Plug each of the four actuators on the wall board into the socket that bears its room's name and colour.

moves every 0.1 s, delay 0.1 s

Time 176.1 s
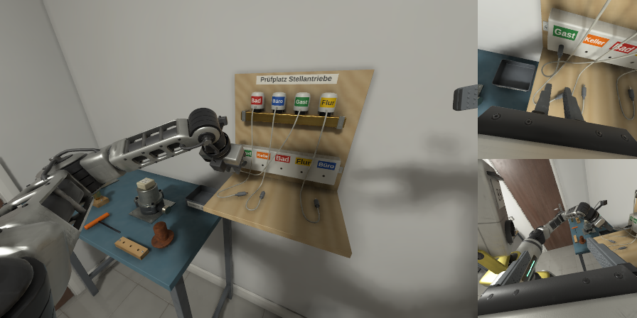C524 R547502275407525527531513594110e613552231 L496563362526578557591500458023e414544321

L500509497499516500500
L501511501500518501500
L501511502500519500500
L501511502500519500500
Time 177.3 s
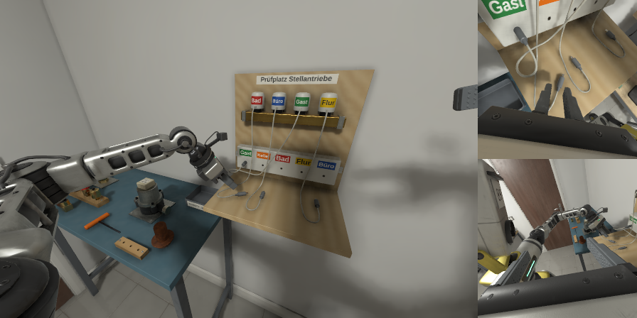C524 R547502275407525527531513594110e613552231 L495575361557579523536500407023e403544313

L500502500500505500500
L500501500
hold
hold
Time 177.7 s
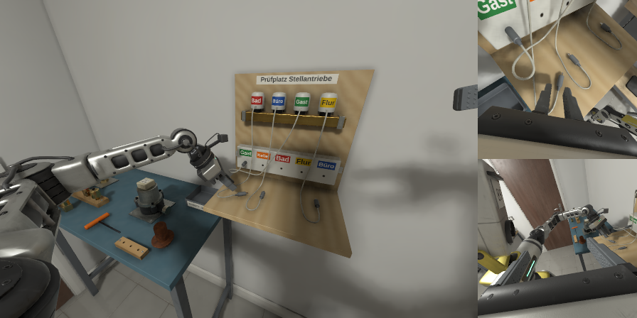C524 R547502275407525527531513594110e613552231 L495576361559579518529500404023e403545313

hold
L504503500500501500500
L509506500
L514510500500502500500
L516512500500503500500e509503508
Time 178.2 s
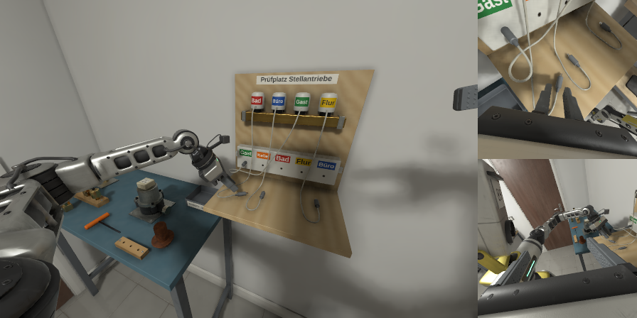C524 R547502275407525527531513594110e613552231 L497578361559579517528500404023e404545314

L512513501
L508511501500501500500
L504510500
L502508500
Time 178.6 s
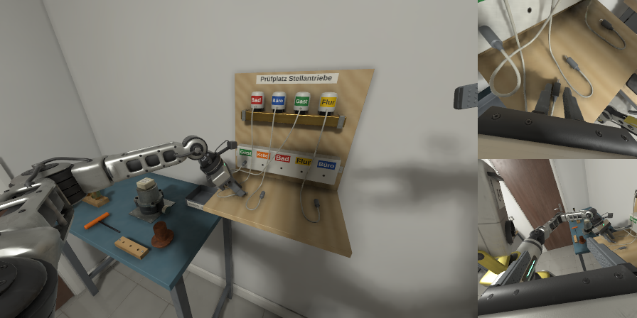C524 R547501275407525527531513594110e613552231 L502583361559579515525500403023e408547317

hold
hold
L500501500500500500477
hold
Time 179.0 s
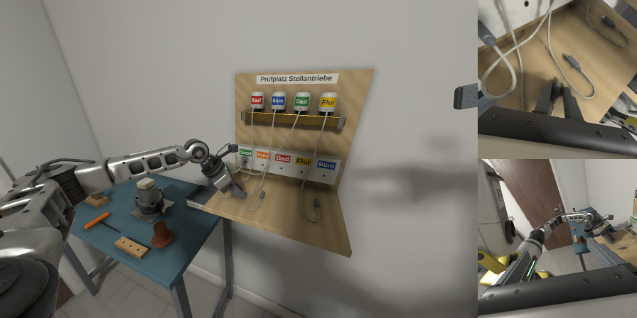C524 R547501275407525527531513594110e613552231 L503584362560579515525500403023e408547317

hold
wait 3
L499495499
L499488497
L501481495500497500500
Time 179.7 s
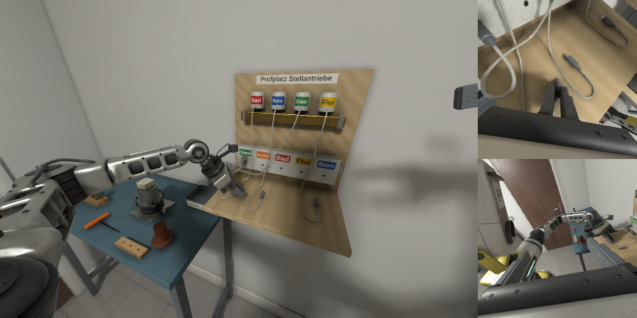C524 R547501275407525527531513594110e613552231 L503584361559579515525500403012e408547317

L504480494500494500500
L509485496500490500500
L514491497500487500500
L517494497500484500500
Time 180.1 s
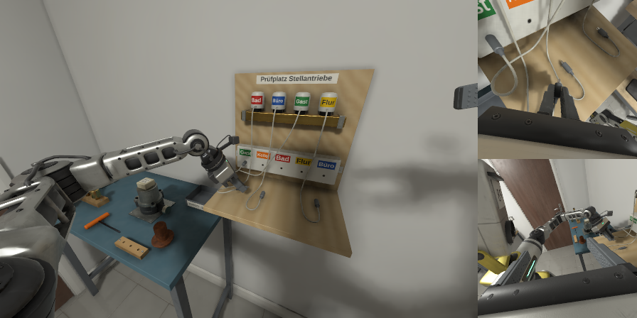C524 R547501275407525527531513594110e613552231 L504577359558579520533500406014e409546317

L517494497500482500500
L518494497500481500500
L518495497500481500500
L517494497500482500500
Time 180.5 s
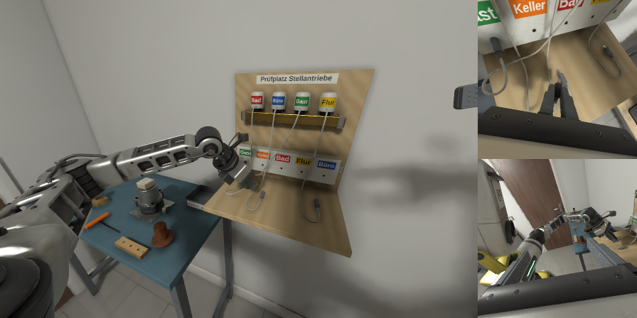C524 R547501275407525527531513594110e613552231 L512574358551579534556500417012e416547322

L517494497500482499500
L517494496500481499500
L516494496500481500500
L516494497500482500500
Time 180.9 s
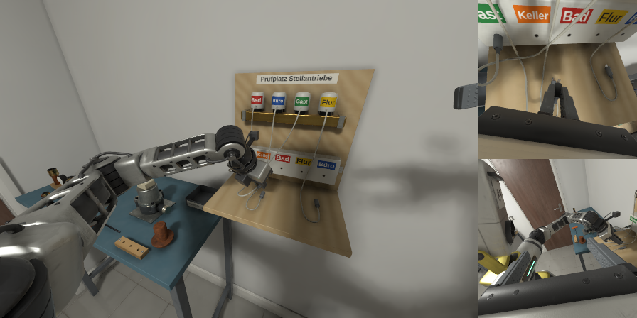C524 R547501275407525527531513594110e613552231 L519572356540579547576500435012e428548328

L516495499500484500500
L516496505500487500500
L517497512500490500500
L517498519500494500500
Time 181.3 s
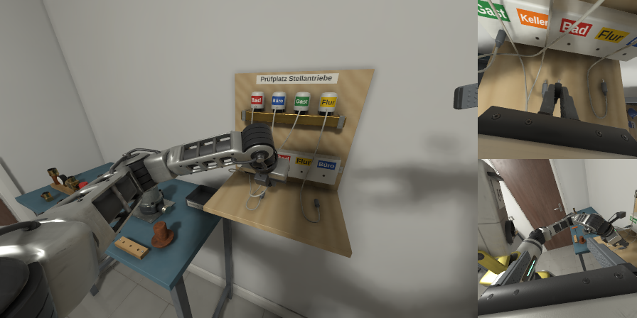C524 R547501275407525527531513594110e613552231 L526569356528579555589500455012e442547332

L517499524500497500500e518496502
L514499523e513496501
L510500518e511496501
L506500510
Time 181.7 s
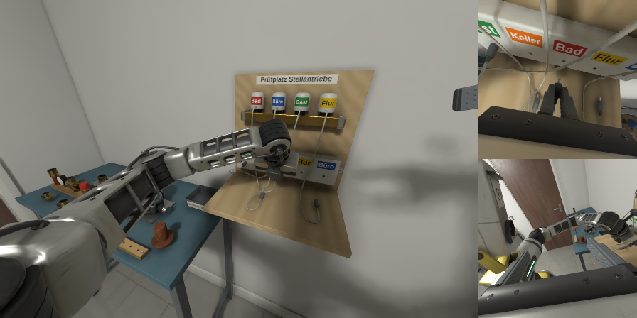C524 R547502275407525527531513594110e613552231 L533569365524579556592500461012e451546333

L503500504
L501499501
hold
hold
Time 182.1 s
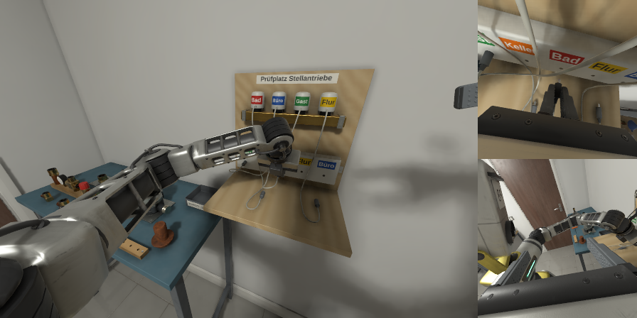C524 R547501275407525527531513594110e613552231 L535569368524579556592500461012e452545333

L502500505
L503500509
L504500510
L504500510
L504500510
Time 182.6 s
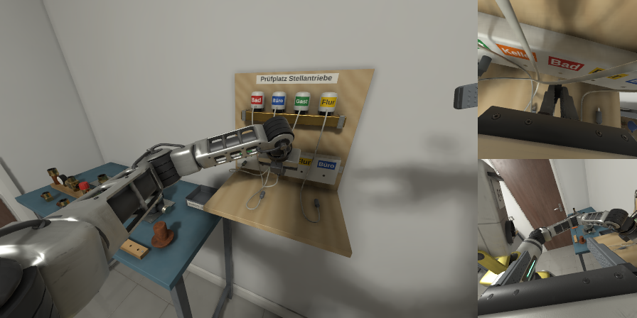C524 R547501275407525527531513594110e613552231 L536569371524579556592500461012e454545333

L504500509
L504500509
L504500510
L504500511
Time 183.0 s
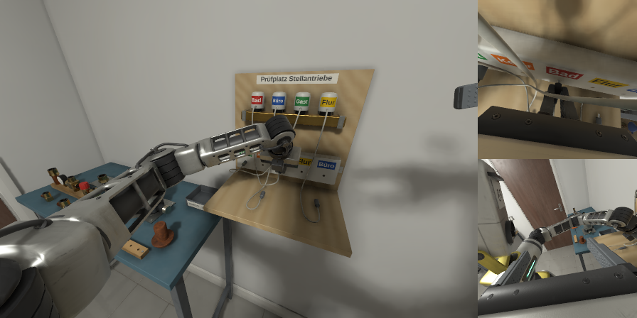C524 R547501275407525527531513594110e613552231 L538569375524579556592500461012e456545333

L505500512
L504500510502499499500
hold
hold
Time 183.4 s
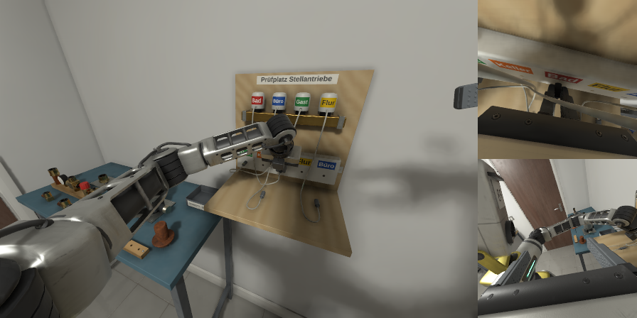C524 R547501275407525527531513594110e613552232 L538569376523580555592500461012e458544334

L502500506
L501500503
L500500501
L499500499
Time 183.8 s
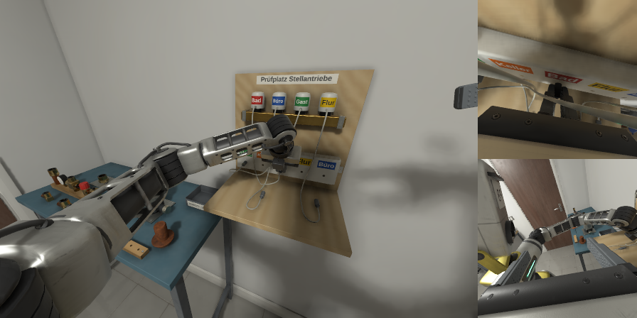C524 R547501275407525527531513594110e613552231 L538569376523580556592500461012e457544333

hold
hold
hold
L499500498500500500511
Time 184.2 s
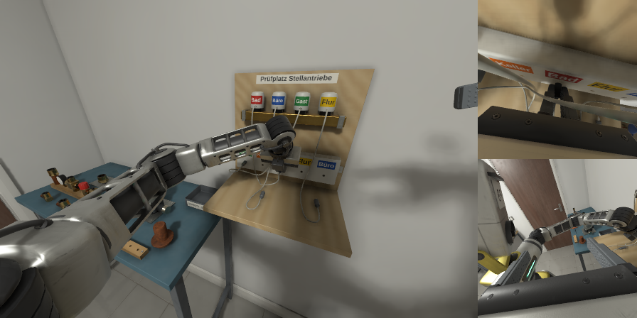C524 R547501275407525527531513594110e613552231 L538569376524579557592500461012e456545333

hold
hold
L500500500
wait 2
L498497495
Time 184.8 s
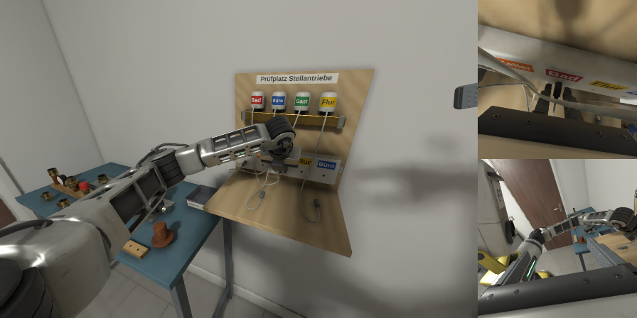C524 R547501275407525527531513594110e613552231 L538569375524579557592500461023e456545333

L495494487
L491489475
L489486463
L493487455
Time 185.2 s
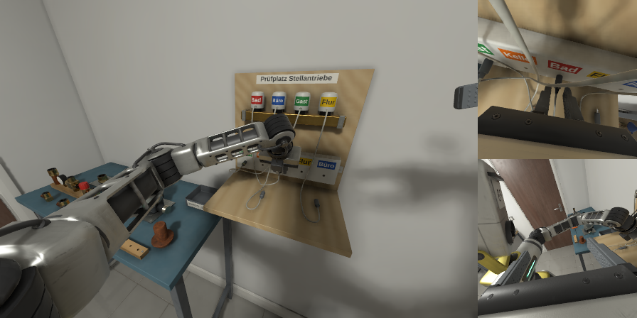C524 R547501275407525527531513594110e613552231 L536566369524579557592500461023e453544333

L500490453
L515495459499498500500
L530500467499496500500
L542506475500495501500e547487496
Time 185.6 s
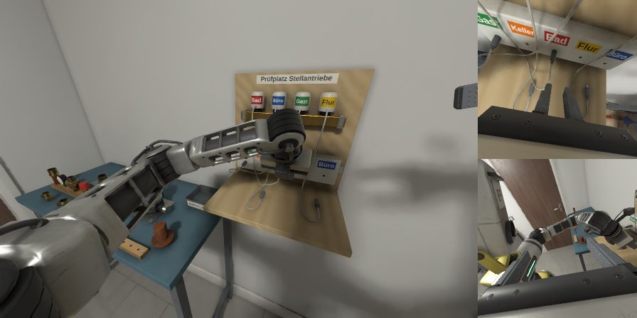C524 R547501275407525527531513594110e613552231 L536562351524578557593500462023e456543333

L545511481500495501500e547488493
L537520489500496500500e536498492
L527528496e524511493
L517526501
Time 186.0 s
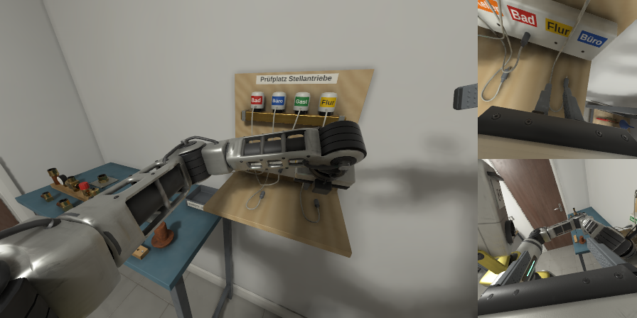C524 R547501275407525527531513594110e613552231 L553567343519579559595501469023e475540330

L510521502
L505512502
L502505501
hold
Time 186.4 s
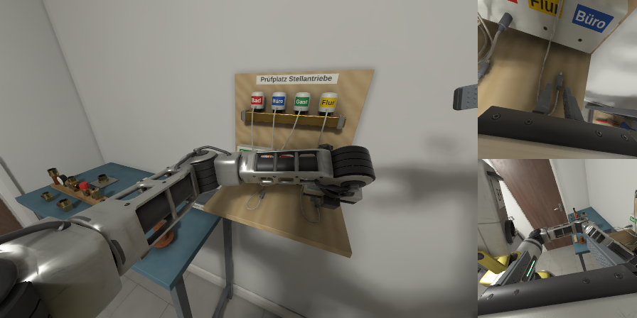C524 R547501275407525527531513594110e613552231 L558576343519579559595500469023e479544329

L500501500
hold
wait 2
L501502503500499500500
L503505507
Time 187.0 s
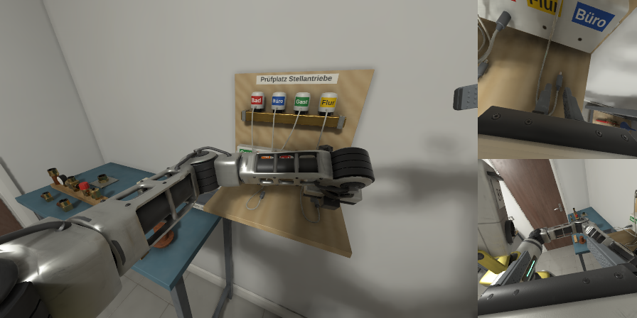C524 R547501275407525527531513594110e613552231 L558576343519579559595500469023e479544329

L506510511
L507512513
L506513511
L504512507
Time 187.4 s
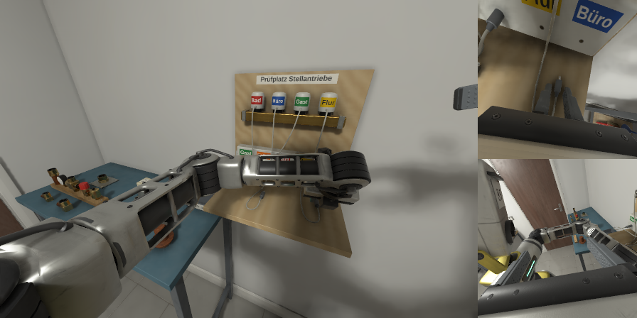C524 R547501275407525527531513594110e613552231 L560580347518579559595500470023e480546328

L501510503
L500507501
L500504501
hold
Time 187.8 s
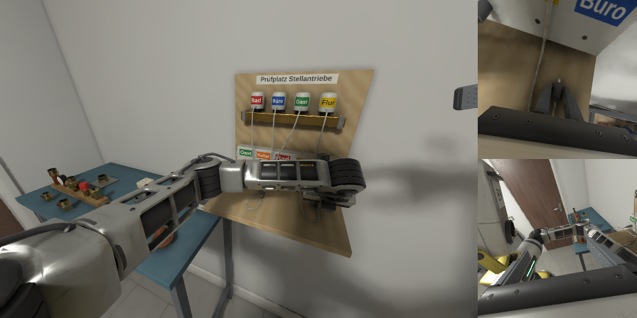C524 R547501275407525527531513594110e613552231 L561584349519579559595500470023e480548328

L500501500500499500477
hold
hold
hold
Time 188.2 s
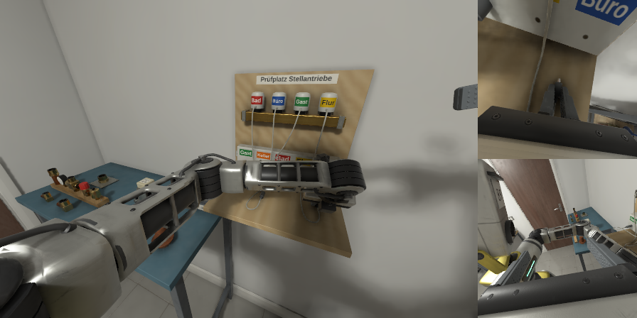C524 R547501275407525527531513594110e613552231 L562585349518579559596500470012e481548328

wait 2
L500494501
L500485501500501500500
L500473502500504500500
L500468504500506500500
L502472509500506500500
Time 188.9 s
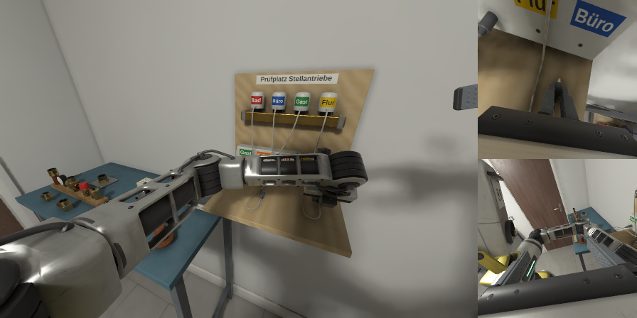C524 R547501275407525527531513594110e613552231 L561579350519579558595500468012e480545328

L503481513500505500500
L502489515500503500500
L498494515
L488498515
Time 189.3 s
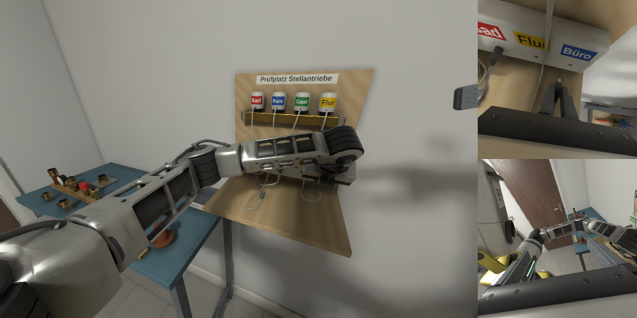C524 R547501275407525527531513594110e613552231 L562570355524579557592500461012e479541329

L478499515
L475500512
L478500509
L487500505
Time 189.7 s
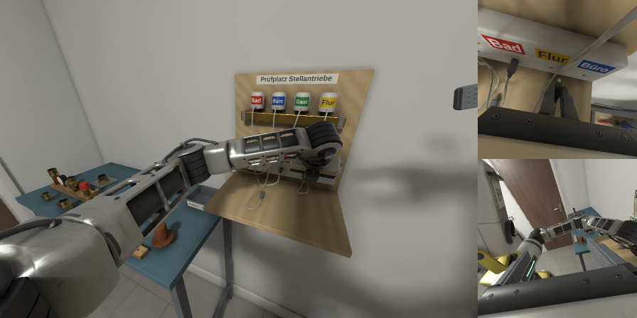C524 R547501275407525527531513594110e613552231 L555569361524579557592500461012e471541331

L495500503
L499500501
hold
hold
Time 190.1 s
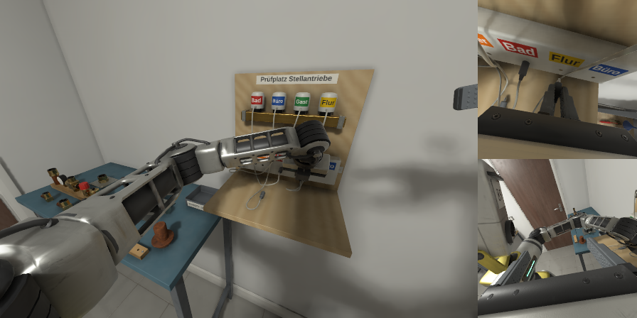C524 R547501275407525527531513594110e613552231 L551569362524579557592500461012e468541332

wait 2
L502500504
L503500508
L504499509
L504499508
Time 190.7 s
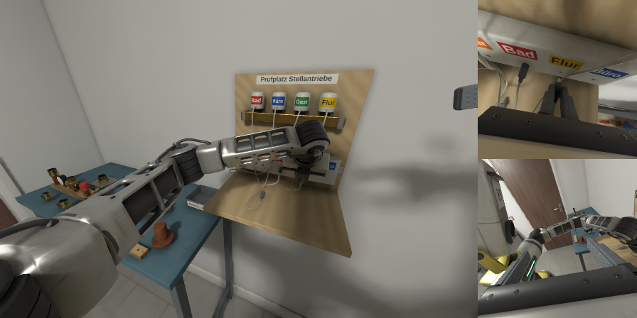C524 R547501275407525527531513594110e613552231 L552569364524579557592500461012e468541332

L503500508
L503500509
L503500509
L504500510
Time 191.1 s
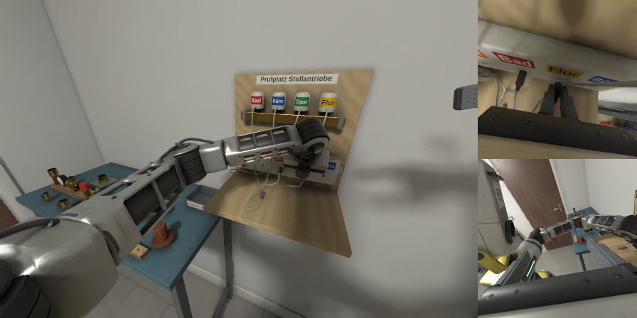C524 R547501275407525527531513594110e613552231 L553569367524579557592500461012e470541332

L504500512
L504500512
L503500510
hold
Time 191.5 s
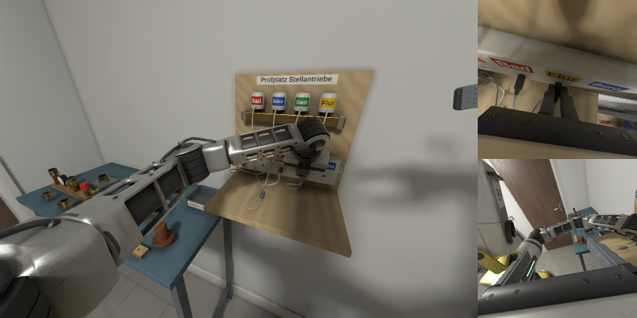C524 R547501275407525527531513594110e613552232 L554569369523580556592501461012e472541332

hold
L502500507
L501500504
L500500501
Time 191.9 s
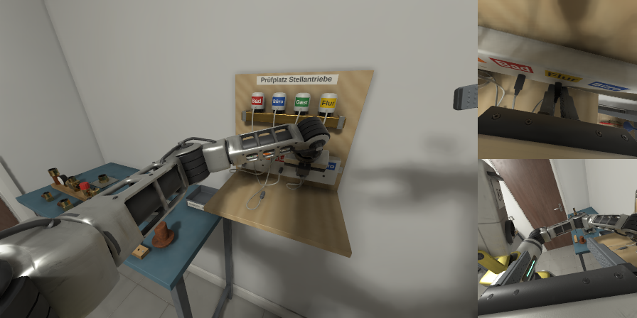C524 R547501275407525527531513594110e613552231 L554569369523580556592501461012e472541331

L499500499
hold
hold
hold
L499500499500500500511
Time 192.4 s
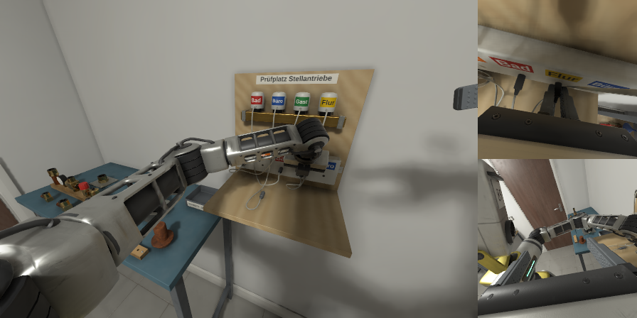C524 R547501275407525527531513594110e613552231 L554569368524579557592500461012e470541331

hold
hold
hold
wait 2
L498497494
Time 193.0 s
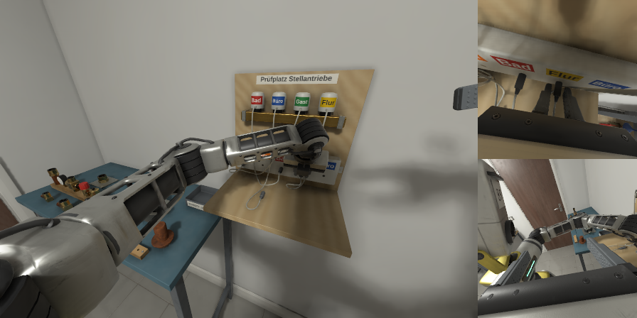C524 R547501275407525527531513594110e613552231 L554569368524579557592500461023e470541331

L495494487
L489489476
L482487466
L475488460
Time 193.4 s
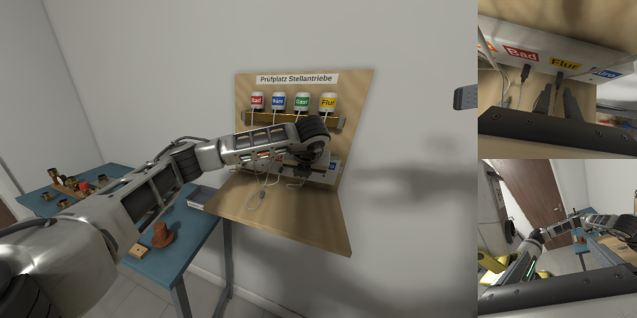C524 R547501275407525527531513594110e613552231 L550566361524578557592500461023e468540332

L469491460
L462495471
L456499484
L453505501499499500500e454501499
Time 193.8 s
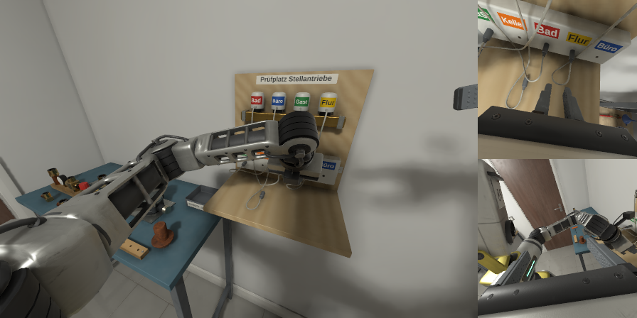C524 R547501275407525527531513594110e613552231 L536562347524578557592500461023e458539333

L454512514
L464521518
L476528515
L487527510
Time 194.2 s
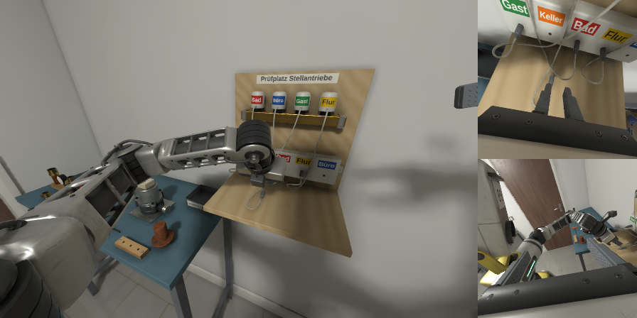C524 R547501275407525527531513594110e613552231 L519568352524579557592499462023e438542331

L494521506
L498512503
L499506502
hold
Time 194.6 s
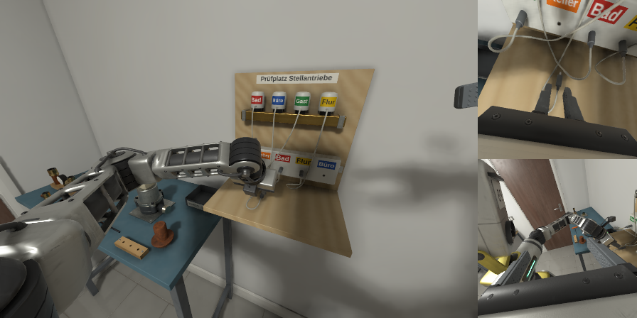C524 R547501275407525527531513594110e613552231 L516576354524579557592500462023e433545330

hold
hold
L502502503
L505505507
L508510511
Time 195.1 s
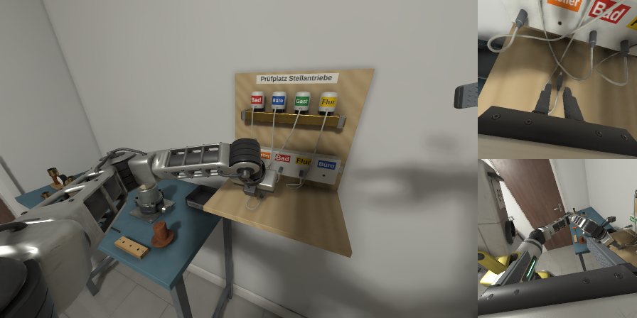C524 R547501275407525527531513594110e613552231 L517576355524579557592500462023e433546330

L509512512
L507513510
L504512506500499500500
L502510503
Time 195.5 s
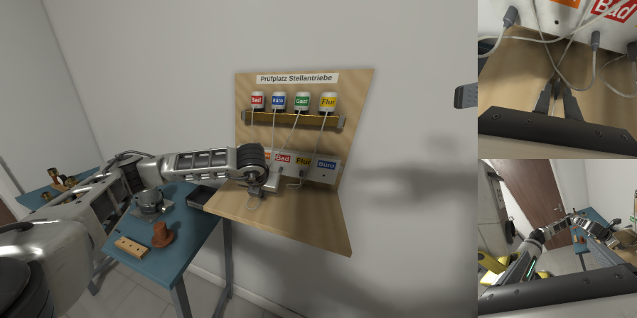C524 R547501275407525527531513594110e613552231 L520581359524579557592500462023e435548330

L501508502
hold
L500501500
L500501500500500500477
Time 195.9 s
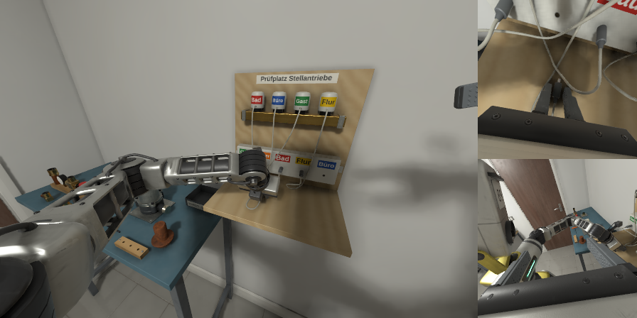C524 R547501275407525527531513594110e613552231 L520584360523579557593500463023e436549330

hold
hold
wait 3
L498498495
L496495489
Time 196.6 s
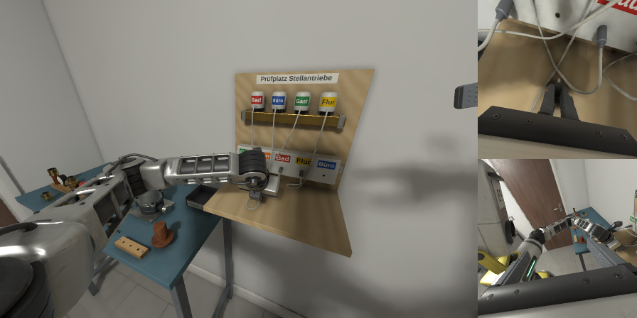C524 R547501275407525527531513594110e613552231 L520584361523579557593500463012e436549330

L494487481
L494479476
L500468480500501500500
L508462487e513480505
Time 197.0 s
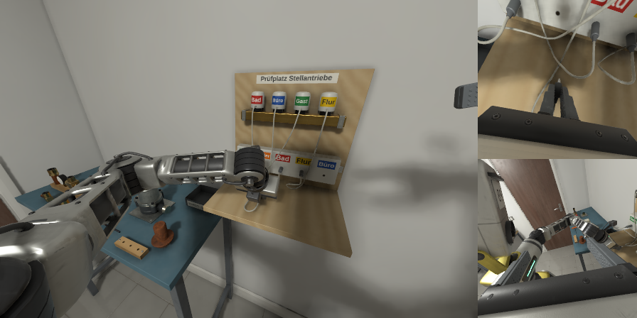C524 R547501275407525527531513594110e613552231 L518579353523579557593500463012e434548330

L520467489500501501500e527481507
L530476488
L540488486500501500500
L546497484
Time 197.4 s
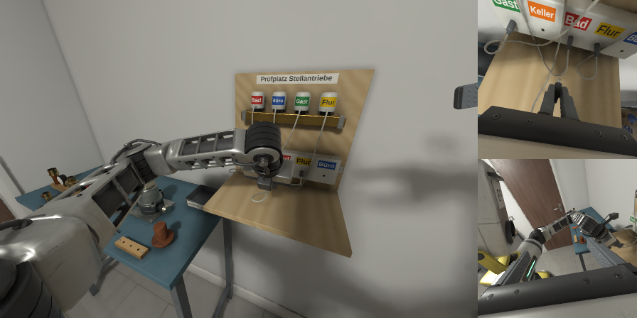C524 R547501275407525527531513594110e613552231 L526566347523579557592500461012e445541333

L549502483
L549503483
L545503487
L540503494
